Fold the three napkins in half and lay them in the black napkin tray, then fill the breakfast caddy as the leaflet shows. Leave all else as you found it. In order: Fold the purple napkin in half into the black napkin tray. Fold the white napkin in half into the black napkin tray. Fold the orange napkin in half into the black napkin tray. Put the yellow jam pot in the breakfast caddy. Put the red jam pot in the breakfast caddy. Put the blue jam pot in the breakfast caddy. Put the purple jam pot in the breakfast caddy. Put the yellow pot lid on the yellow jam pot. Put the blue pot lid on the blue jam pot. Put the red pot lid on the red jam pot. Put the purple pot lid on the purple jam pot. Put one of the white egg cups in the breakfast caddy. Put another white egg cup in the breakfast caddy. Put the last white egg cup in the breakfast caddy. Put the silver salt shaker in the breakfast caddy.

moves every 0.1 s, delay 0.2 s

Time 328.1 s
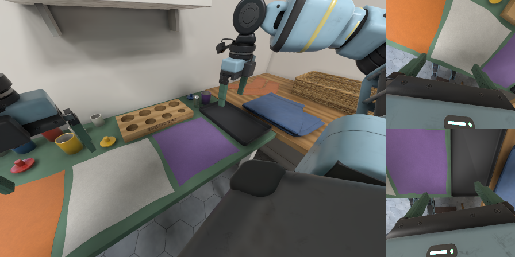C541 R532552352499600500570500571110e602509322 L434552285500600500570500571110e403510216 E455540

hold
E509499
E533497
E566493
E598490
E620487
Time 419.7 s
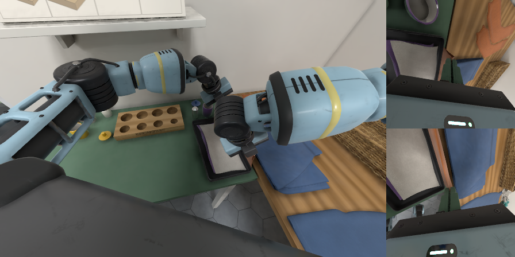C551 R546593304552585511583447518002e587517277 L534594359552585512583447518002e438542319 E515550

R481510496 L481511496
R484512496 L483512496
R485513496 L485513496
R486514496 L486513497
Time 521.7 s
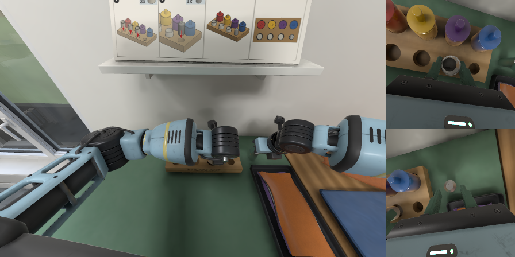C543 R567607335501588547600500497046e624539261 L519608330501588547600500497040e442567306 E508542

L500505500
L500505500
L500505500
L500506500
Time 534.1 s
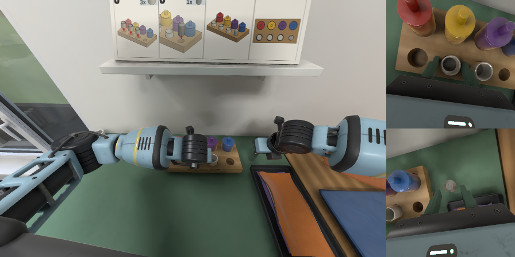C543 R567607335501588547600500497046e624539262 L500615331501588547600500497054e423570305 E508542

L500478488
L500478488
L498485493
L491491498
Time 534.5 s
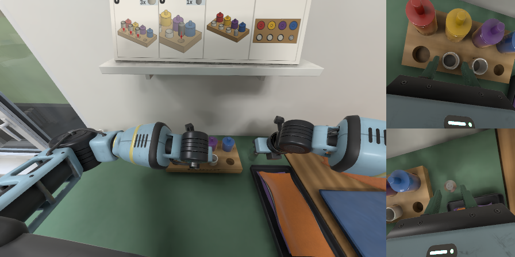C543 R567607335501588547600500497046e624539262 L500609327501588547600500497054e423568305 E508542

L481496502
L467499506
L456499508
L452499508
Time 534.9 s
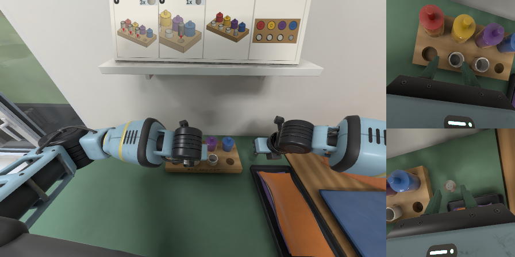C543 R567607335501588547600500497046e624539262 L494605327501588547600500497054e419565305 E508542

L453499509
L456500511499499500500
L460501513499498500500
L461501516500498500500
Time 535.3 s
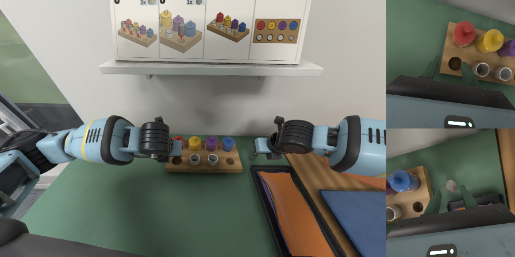C543 R567607335501588547600500497046e624539262 L474605331501588547600500497054e399563299 E508542

L461501518500498500500
L461501520500498500500
L462501521
L462501521500498500500
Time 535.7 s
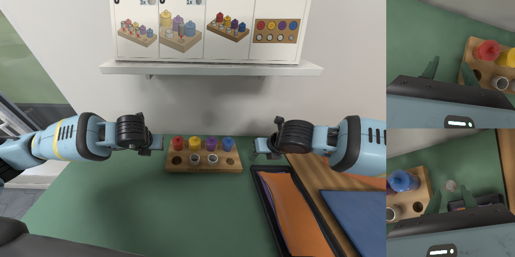C543 R567607335501588547600500497046e624539262 L456605338500588547600500500054e384561290 E508542

L462501520
L463502518500498500500
L463502517501498501500
L463502516501498501500
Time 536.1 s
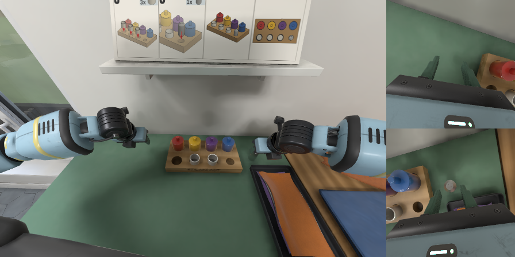C543 R567607335501588547600500497046e624539262 L440606347499589547600500502054e375558283 E508542

L463502514500498500500
L463502513500498500500
L464502513500498500500
L464502513500498500500
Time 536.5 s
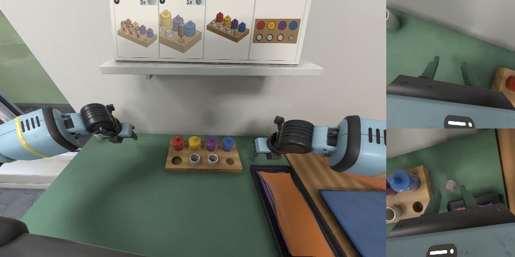C543 R567607335501588547600500497046e624539262 L423607354497588547600500506054e369557276 E508542

L464503513500498500500
L464503512500498500500
L464503512501498500500
L464503511501498500500
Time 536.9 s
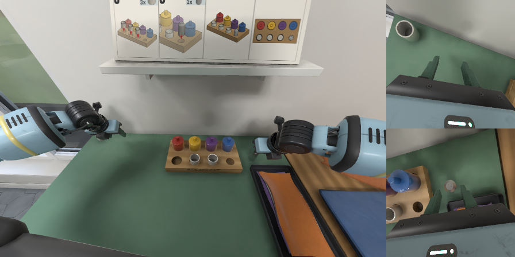C543 R567607335501588547600500497046e624539262 L407608360496588546600500508054e366555271 E508542

L464503511500498500500
L466503510500498500500
L466504509500497501500
L465504509
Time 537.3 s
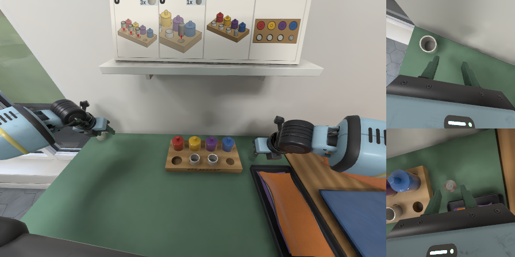C543 R567607335501588547600500497046e624539262 L391609365495588547599500511054e364555269 E508542

L468504508500498500500
L480502504
L494500501
hold
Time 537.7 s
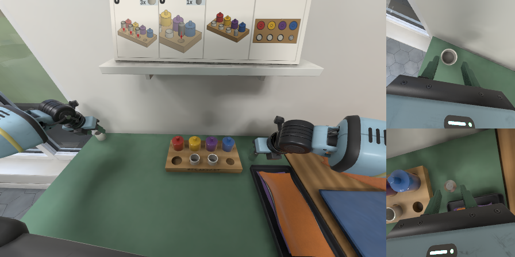C543 R567607335501588547600500497046e624539262 L377611368493588546599500515054e364555268 E508542

hold
hold
hold
L500505503
L499510506e504500507
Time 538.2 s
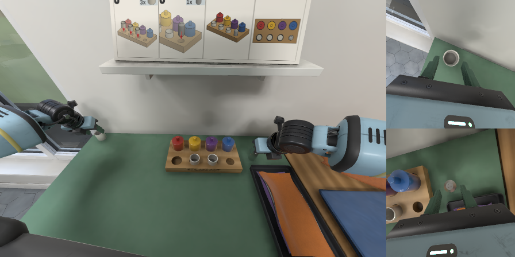C543 R567607335501588547600500497046e624539262 L377611368493588546599500515054e364555268 E508542

L499512506
L500511506
L500512506
L499511506
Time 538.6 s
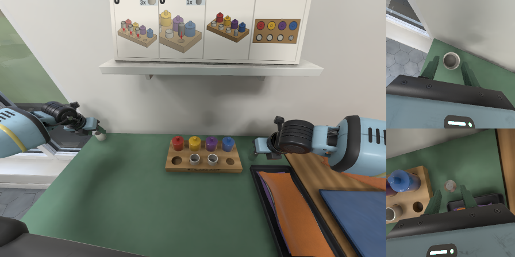C543 R567607335501588547600500497046e624539262 L376614370493588546599500515054e365555270 E508542

L500507504
hold
hold
L500500499500500500495
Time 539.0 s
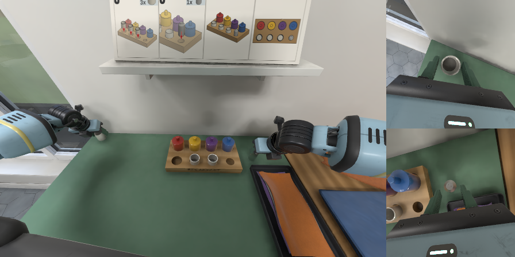C543 R567607335501588547600500497046e624539262 L376619373493588546599500515054e367557272 E508542

hold
L500500500500500500495
hold
L500500500500500500495
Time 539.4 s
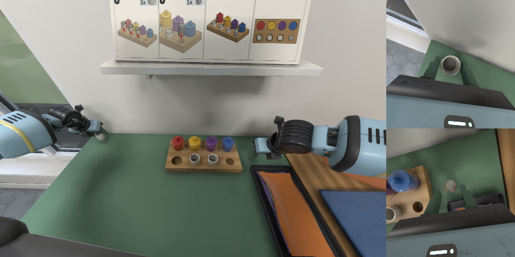C543 R567607335501588547600500497046e624539262 L376619373493588546599500515049e367557272 E508542

hold
L500500500500500500495
hold
L500500500500500500495
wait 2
L501494497
L503489494
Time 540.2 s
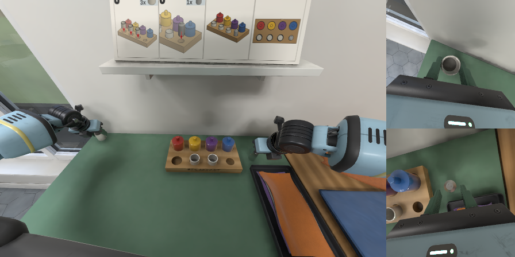C543 R567607335501588547600500497046e624539262 L376619373493588546599500515041e367557272 E508542

L506487492
L509489491
L513490490500501500500
L519491490500502500500
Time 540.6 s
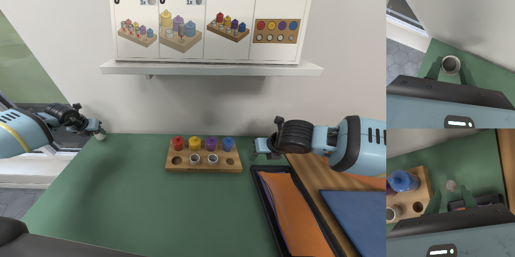C543 R567607335501588547600500497046e624539262 L378615370493588546599500515041e365556270 E508542

L525492489500502500500
L531492488500502500500
L537493488500502500500
L541493488500503500500
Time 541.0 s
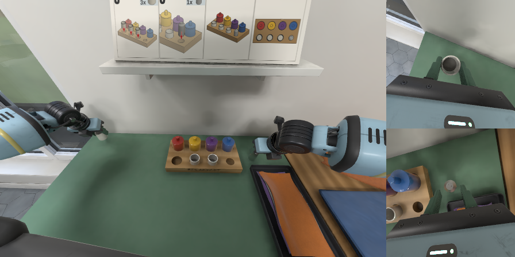C543 R567607335501588547600500497046e624539262 L386611366494588547599500513041e363554268 E508542

L543494487499503499500
L543494486499502499500
L543495486500502500500
L542497485500502500500
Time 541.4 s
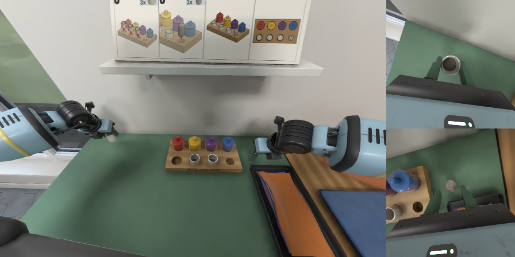C543 R567607335501588547600500497046e624539262 L403608360496588547600500509041e364555269 E508542

L540498484500503500500e508500512
L539498483500503500500
L540499482
L541499481500502500500
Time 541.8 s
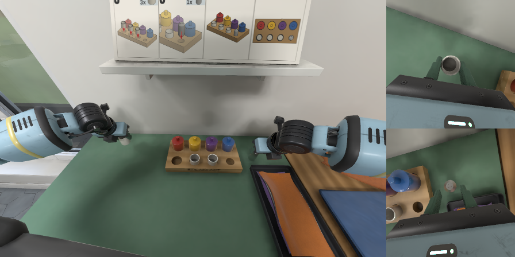C543 R567607335501588547600500497046e624539262 L422606353497588547600500505041e368556274 E508542

L541499480499503500500
L542499479499503500500
L542500480500502500500
L540500482500502500500
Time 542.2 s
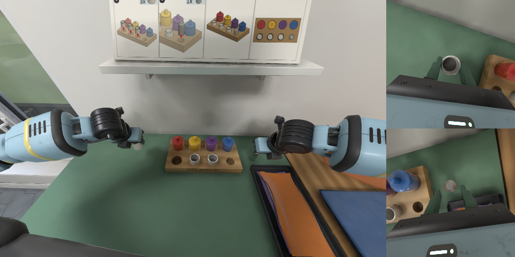C543 R567607335501588547600500497046e624539261 L440605345499588547600500502041e373558281 E508542

L539500484500502500500
L539499485500502499500
L540501488
L541503489500501500500
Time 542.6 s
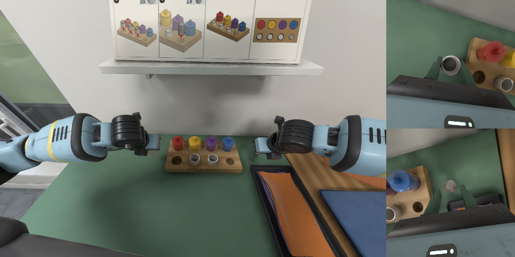C543 R567607335501588547600500497046e624539261 L458605336500588547600500499041e384561290 E508542

L536504491
L529504494
L520503497
L511503499
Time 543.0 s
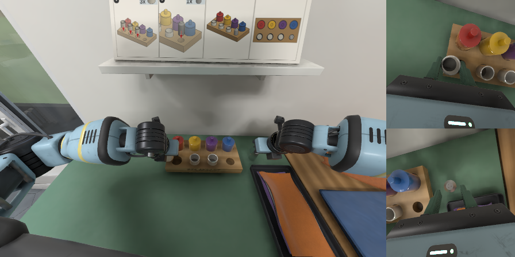C543 R567607335501588547600500497046e624539261 L475606332501588547600500497041e398565298 E508542

L506502499
L503501500
L502500500
hold
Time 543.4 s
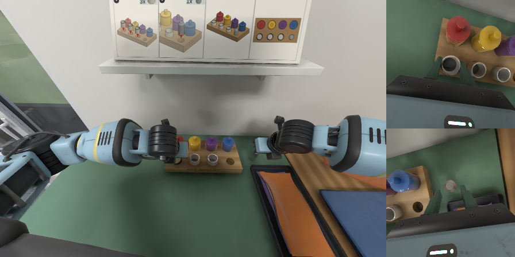C543 R567607335501588547600500497046e624539261 L481608331501588547600500497041e404566300 E508542

L500500500
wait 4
L500501500
L500502500
L500502500
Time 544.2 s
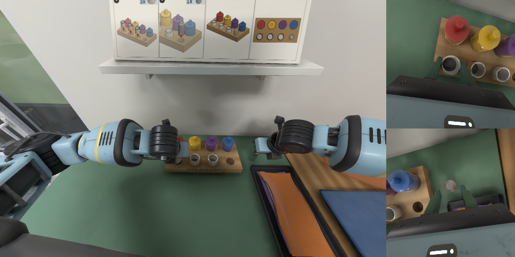C543 R567607335501588547600500497046e624539261 L481608331501588547600500497041e404566300 E508542

L500502500
L500503500
L500504500
L500505499
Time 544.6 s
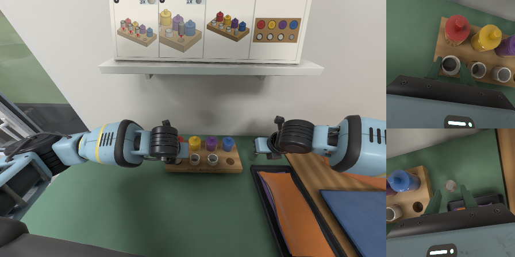C543 R567607335501588547600500497046e624539261 L481609331501588547600500497041e404567300 E508542

L500506499
L500507500
L500507500
L500508500
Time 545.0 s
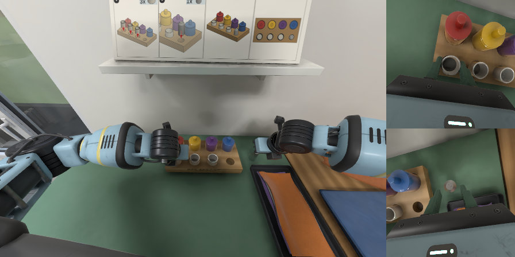C543 R567607335501588547600500497046e624539261 L481611331501588547600500497041e404568300 E508542

L500508500
L500505500
hold
hold
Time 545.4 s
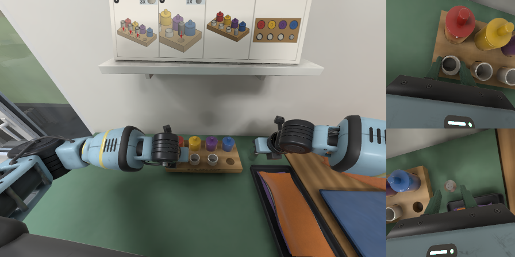C543 R567607335501588547600500497046e624539261 L481614331501588547600500497041e404570299 E508542

L500501500500500500513
L500500500
hold
hold
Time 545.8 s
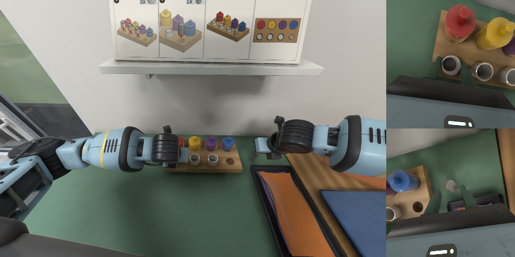C543 R567607335501588547600500497046e624539262 L481615331501588547600500497051e404570299 E508542

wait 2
R500502501 L500490495
R500505502 L500482491
R499506502 L500480490
R499507503 L500481489499501500500
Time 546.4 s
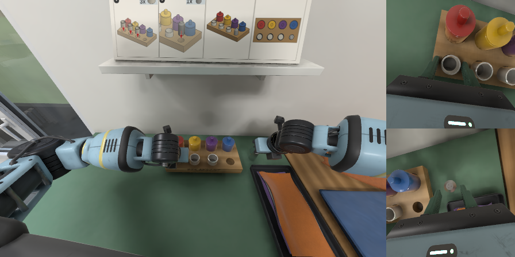C543 R567607335501588547600500497046e624539262 L481613330501588547600500497054e404569299 E508542

R500507504e496500504 L500482489499505500500
R501508503 L499484490500509500500
R500508504 L499484489500511500500
R500509504 L499485488500511500500
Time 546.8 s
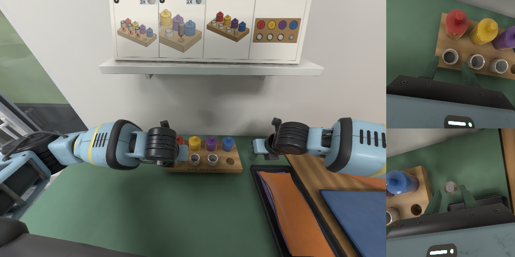C543 R567611337501588547600500497046e623541263 L481605325503588547600500494054e403565300 E508542

R500509505 L499486489500511500500
R500510505 L498488490500511500500
R500506503 L499493494
R500502501 L499498498
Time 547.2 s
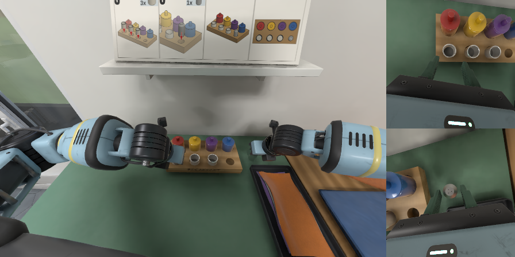C543 R567615339501588547600500497046e621543265 L481598320511588546597500477054e399562299 E508542

hold
hold
R500500500500500500495
hold
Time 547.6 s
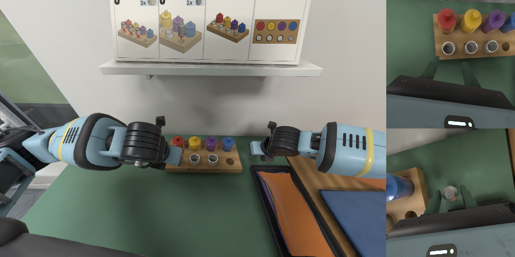C543 R567616340501588547600500497046e621544265 L480596319513588545596500472054e397560299 E508542

R500500500500500500495
hold
R500500500500500500495
hold
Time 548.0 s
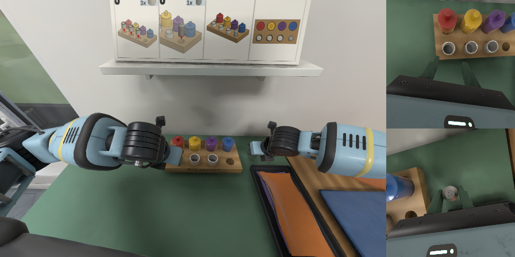C543 R567616340501588547600500497036e621544265 L480596319513588545596500472054e397561299 E508542

R500500500500500500495
hold
R500500500500500500495
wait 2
R500492499500500500504
R499485498
R498483498
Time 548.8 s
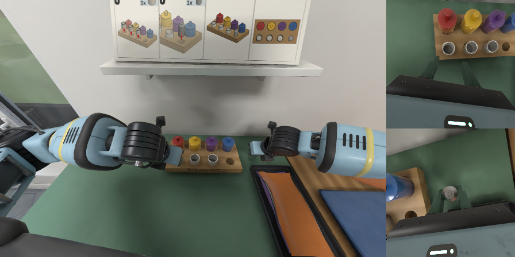C543 R567616340501588547600500497031e621544265 L480596319513588545596500472054e397561299 E508542

R497484496
R493484494
R487485492e498489502
R480487491
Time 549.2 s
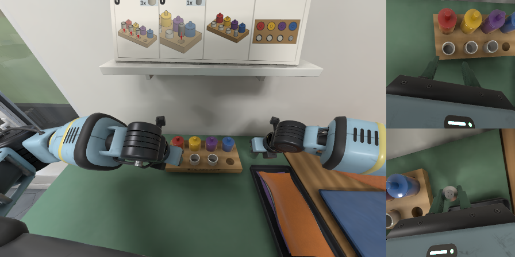C543 R566610338501588547600500497031e622541264 L480596319513588545596500472054e397561299 E508542

R474491489
R469495490 L500499500500501500500
R466499492
R467501493e479498518
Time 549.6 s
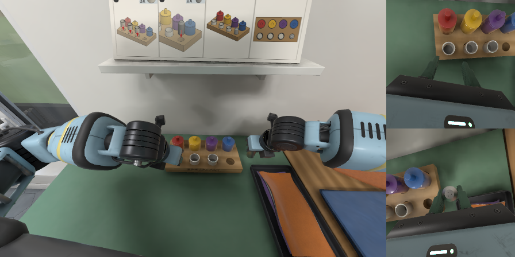C543 R558603334501588547600500497031e619537266 L480595318513588545596500472054e397560299 E508542

R470502494e480498516
R478502497
R485503498
R491503499
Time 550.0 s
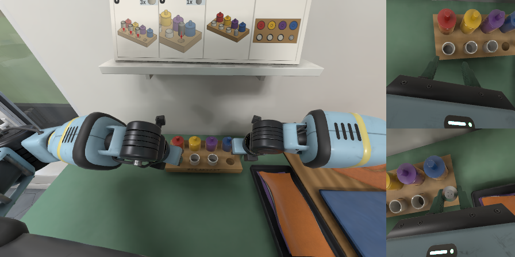C543 R544604331501588547600500497031e611537274 L480596319514588545596500471054e397560299 E508542

R494503500
R497502500
hold
hold
